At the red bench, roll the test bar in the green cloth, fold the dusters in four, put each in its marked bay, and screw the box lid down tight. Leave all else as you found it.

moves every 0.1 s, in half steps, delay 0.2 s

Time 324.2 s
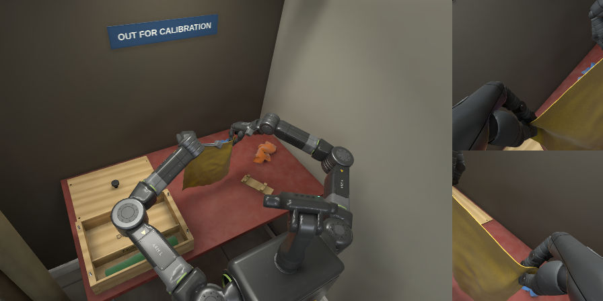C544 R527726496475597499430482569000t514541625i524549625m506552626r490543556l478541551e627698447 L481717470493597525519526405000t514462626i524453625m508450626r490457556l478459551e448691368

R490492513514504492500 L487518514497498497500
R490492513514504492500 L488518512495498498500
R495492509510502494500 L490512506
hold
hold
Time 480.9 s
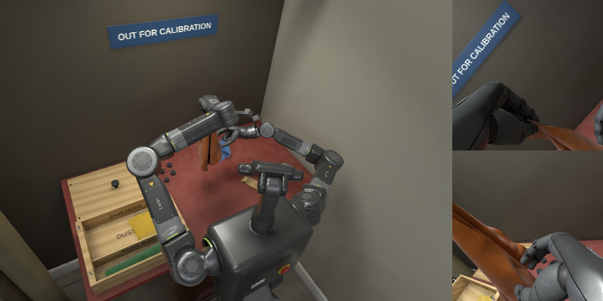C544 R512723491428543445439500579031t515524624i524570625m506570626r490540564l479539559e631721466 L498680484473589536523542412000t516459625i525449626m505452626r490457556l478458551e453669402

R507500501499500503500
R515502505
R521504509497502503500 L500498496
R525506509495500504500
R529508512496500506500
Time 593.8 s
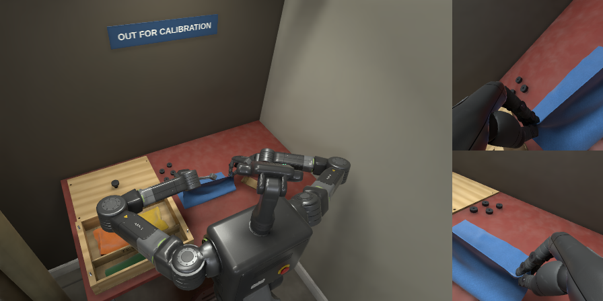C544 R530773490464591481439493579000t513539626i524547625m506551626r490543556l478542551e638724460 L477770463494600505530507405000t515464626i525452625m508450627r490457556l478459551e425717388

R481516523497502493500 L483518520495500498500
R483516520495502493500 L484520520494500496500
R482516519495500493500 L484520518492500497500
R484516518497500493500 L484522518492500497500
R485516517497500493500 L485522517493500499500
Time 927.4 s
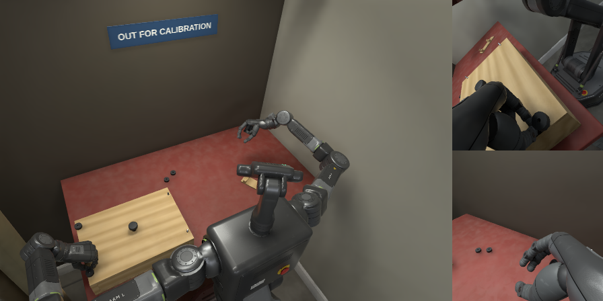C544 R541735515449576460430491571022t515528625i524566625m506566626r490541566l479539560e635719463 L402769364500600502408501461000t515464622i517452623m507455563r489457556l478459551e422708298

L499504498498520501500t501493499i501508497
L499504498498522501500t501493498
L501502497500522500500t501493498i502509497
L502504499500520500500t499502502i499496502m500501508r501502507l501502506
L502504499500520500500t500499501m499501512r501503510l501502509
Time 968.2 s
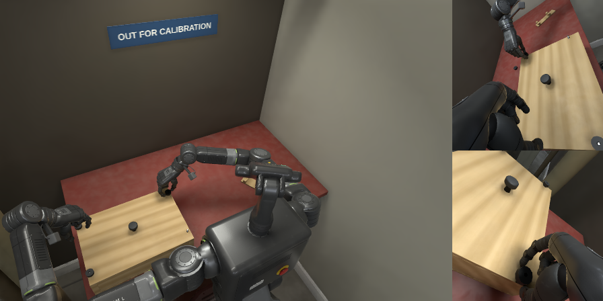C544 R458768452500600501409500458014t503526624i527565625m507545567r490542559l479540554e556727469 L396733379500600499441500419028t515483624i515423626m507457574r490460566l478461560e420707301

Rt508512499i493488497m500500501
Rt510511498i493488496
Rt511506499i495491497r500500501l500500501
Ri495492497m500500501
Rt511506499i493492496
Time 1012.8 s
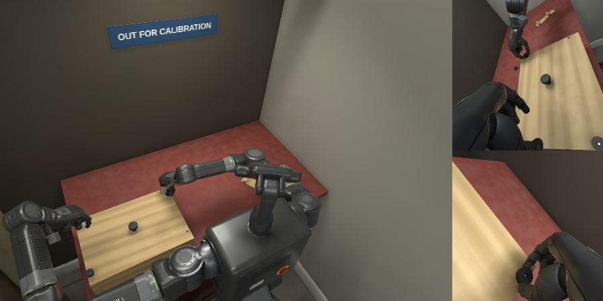C544 R458768452500600500424500565009t511529624i516563625m507545563r490543556l478542551e551726467 L396733379500600500441500419028t515483624i515423626m507457574r490460566l478461560e420707301

R504496498500510500500
R503498501500510500500
R503498501500510500500
R504496498500510500500
R504498498500510500500
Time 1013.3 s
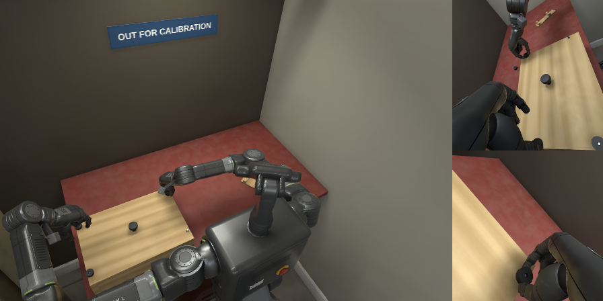C544 R458768452500600500428500569010t510529624i516563625m507545563r490543556l478542551e550726467 L396733379500600499441500419028t515483624i515423626m507457574r490460566l478461560e420707301

R502498499500508500500
R504496498500508500500
R504496498500510500500
R502498499500510500500
R504498500500510500500
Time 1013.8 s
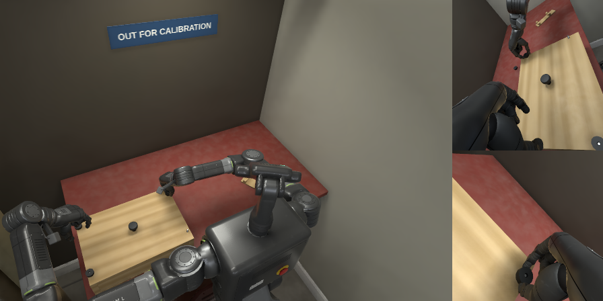C544 R458768452500600500431500573009t510529624i516563625m507545563r490543556l478542551e549726466 L396733379500600499441500419028t515483624i515423626m507457574r490460566l478461560e420707301

R504498500500510500500
R504498498500510500500
R504498498500512500500
R504498500500516500500
R504498500500518500500
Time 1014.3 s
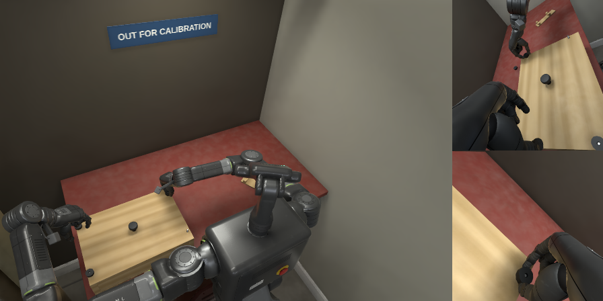C544 R458768452500600500436500577009t510529624i517563625m507545563r490543556l478542551e547727465 L396733379500600500441500419028t515483624i515423626m507457574r490460566l478461560e420707301

R504498498502516499500
R504498498502512499500
R504498500500510500500
R504498500500510500500
R504498500500510500500
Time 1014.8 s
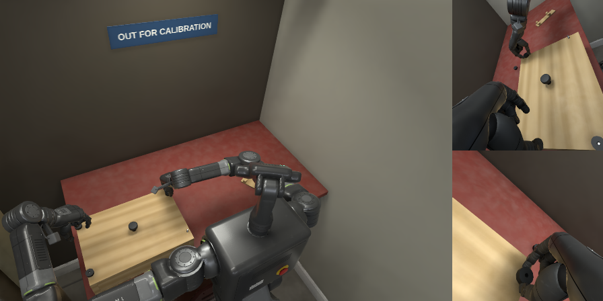C544 R458768452500600501444499583009t509530624i517563625m507545563r490543556l478542551e545727464 L396733379500600499441500419028t515483624i515423626m507457574r490460566l478461560e420707301

R504498500500510500500
R504498500499510498500e489492494
R504498500499512498500
R504498500500512500500
R504498500500510500500e487488495
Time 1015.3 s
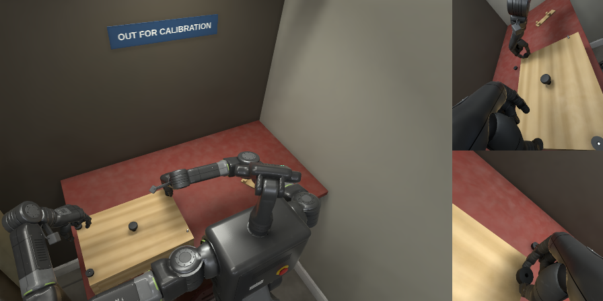C544 R458768452500600500448500586009t509530624i517563625m507545563r490543556l478542551e544727463 L396733379500600500441500419028t515483624i515423626m507457574r490460566l478461560e420707301

R504498498500498500500e497500497
hold
hold
hold
hold
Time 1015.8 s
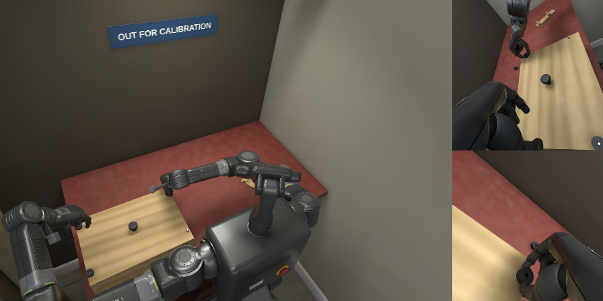C544 R458768452500600500449500586009t508530623i517563625m507545563r490543556l478542551e544726463 L396733379500600500441500419028t515483624i515423626m507457574r490460566l478461560e420706301

R504498500500512500500e487490495
R504498500500518500500
R504498498500520500500e481484491
R504498498500520500500
hold
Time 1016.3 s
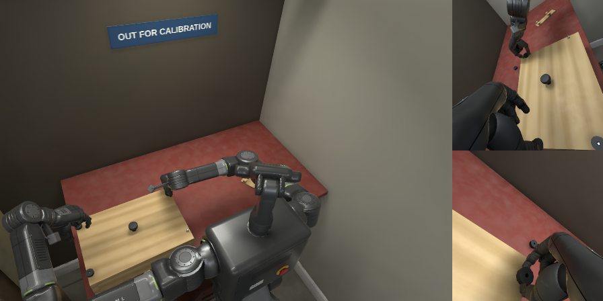C544 R458769452500600500455500589009t507530623i517563625m507545563r490543556l478542551e543725462 L396733379500600499441500419028t515483624i515423626m507457574r490460566l478461560e420707301

R504498500
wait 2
Rt513520494i501483494
Rt499500500i500499500
Rt500499500i500501500
Rt502498500i500502500
Rt503498500i500502500
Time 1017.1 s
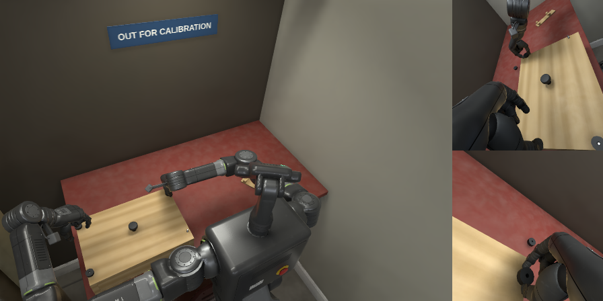C544 R458769452500600500460499592009t505530623i517563625m507545563r490543556l478542551e541724462 L396733379500600499441500419028t515483624i515423626m507457574r490460566l478461560e420706301

Rt502497500i500502500
Rt504491501i499509500m500499504r500500503l501498502
Rt506489501i498514500m500499506r500499504l500499503
Rt506492501i498510500m499500506r500498507l500498506
Rt505497501i499502500m499500506
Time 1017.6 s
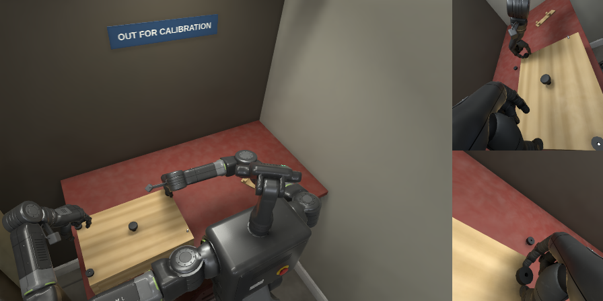C544 R458769452500600500461500592017t507525623i517569626m507545563r490543556l478541552e541724461 L397733379500600500441500419028t515483624i515423626m507457574r490460566l478461560e420706301

Rt503500500m500500505r500500504l500500503
Rm500499504r500500502l501500502
Rr500500502
Rm500500501
Rm500500501r500499501l500500501
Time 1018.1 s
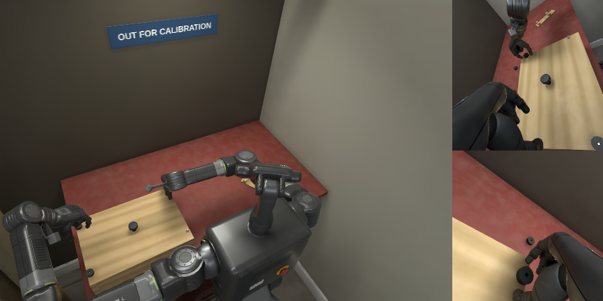C544 R458769452500600500461500592027t514518624i516576626m506544573r490541564l478540558e541724461 L396733379500600500441500419028t515483624i515423626m507457574r490460566l478461560e420706301

Rr500499501
hold
R502496499e495490498
R503490497500498500500e496482502
R503484497500496500500e497476503
R505482496500494500500e500476504
R503478497500494500500e499474503
R503478497498494501500e499478503
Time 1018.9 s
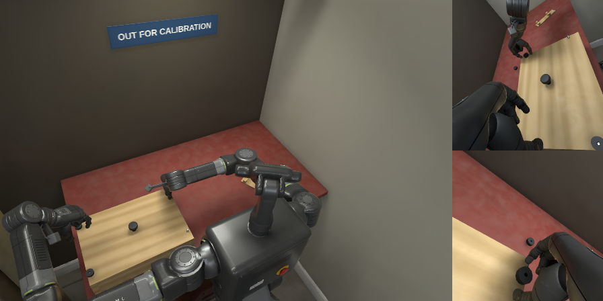C544 R458767452500600500460500592027t515518624i516576626m506543574r490540566l478539559e541721462 L396733379500600499441500419028t515483624i515423626m507457574r490460566l478461560e420707301

R502478499498492501500
R502478504500492500500
R499476509500490500500
R500478520500486500500
R497482529500482500500
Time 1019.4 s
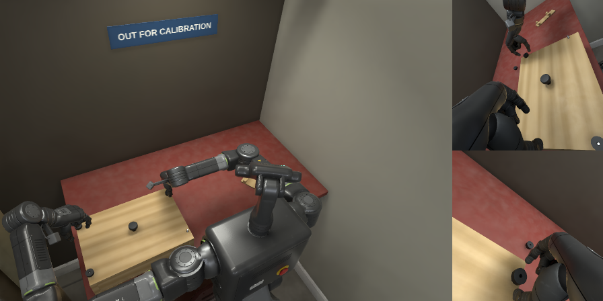C544 R458762451500600500454500589027t515518624i516576626m506543574r490540566l478539559e542716464 L396733379500600499441500419028t515483624i515423626m507457574r490460566l478461560e420707301

R496486541500476500500
R494488548500470500500
R492492558500468500500
R490498565499468503500
R489504567499468503500
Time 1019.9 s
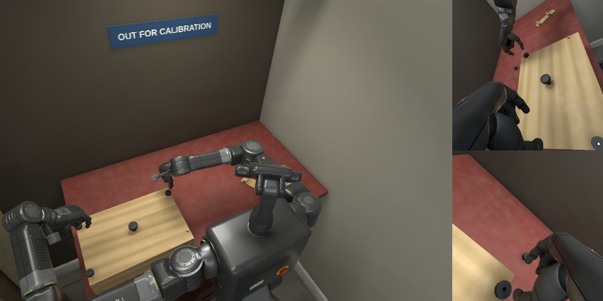C544 R457758460501600500438500579027t515518624i516576626m506543574r490540566l478539559e547714467 L396733379500600500441500419028t515483624i515423626m507457574r490460566l478461560e420706301

R492508568501468502500
R491514562500468500500e510506504
R492520558500470500500e503508501
R490524550501474502500e499512498
R494528542501480502500
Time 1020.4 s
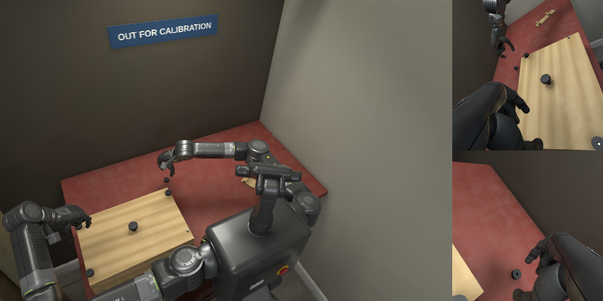C544 R453760476501600500419501558027t515518624i516576626m506543574r490540566l478539559e553716470 L396733379500600500441500419028t515483624i515423626m507457574r490460566l478461560e420706301

R494532533501482502500
R497536525500484500500
R497536519500484500500
R497538514501486502500
R498536510501486502500
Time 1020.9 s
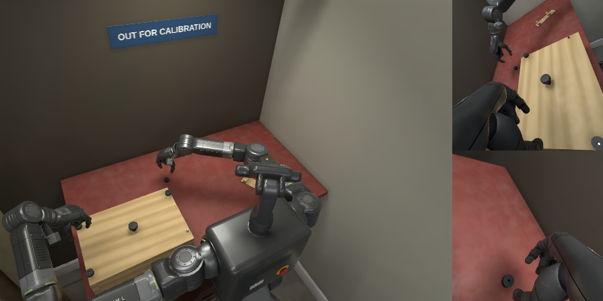C544 R451768487501600500409501541027t515518624i516576626m506543574r490540566l478539559e552720469 L396733379500600499441500419028t515483624i515423626m507457574r490460566l478461560e420706301

R500536506500486500500
R500532504500488500500
R502532504501490502500
R502528504501490502500
R502524504500492500500
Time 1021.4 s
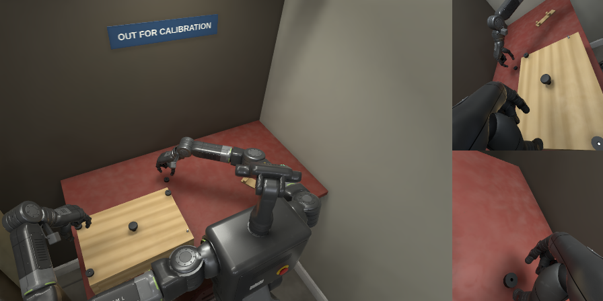C544 R450778490501600500404501530027t515518624i516576626m506543574r490540566l478539559e550726467 L396733379500600499441500419028t515483624i515423626m507457574r490460566l478461560e420706301

R500514500500494500500
hold
hold
hold
R504502500
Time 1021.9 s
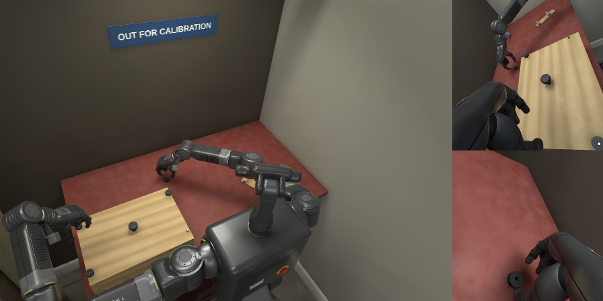C544 R449783490500600500403500523027t515518624i516576626m506543574r490540566l478539559e548729465 L396733379500600499441500419028t515483624i515423626m507457574r490460566l478461560e420706301

R503508501500502500500
R503512501
R502514499500504500500
R504514500
R504514498501504502500
R502514499
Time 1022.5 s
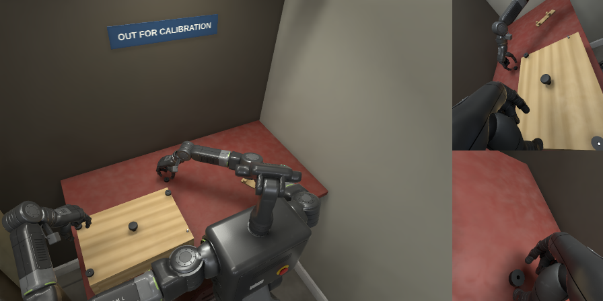C544 R450786490500600500403500525027t515518624i516576626m506543574r490540566l478539559e548730464 L396733379500600499441500419028t515483624i515423626m507457574r490460566l478461560e420706301

R502514499
R503512501
R502510499
R502508499
R502504499
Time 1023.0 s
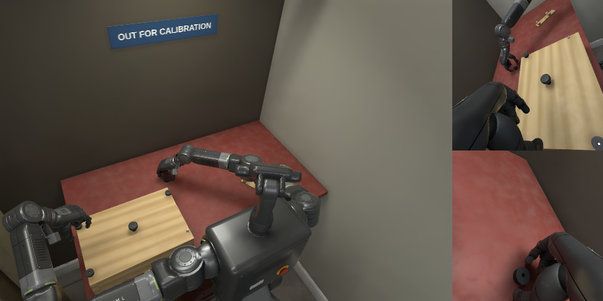C544 R450790491500600500404500527027t515518624i516576626m506543574r490540566l478539559e548732464 L396733379500600499441500419028t515483624i515423626m507457574r490460566l478461560e420706301

hold
R504498498
hold
hold
R502498499
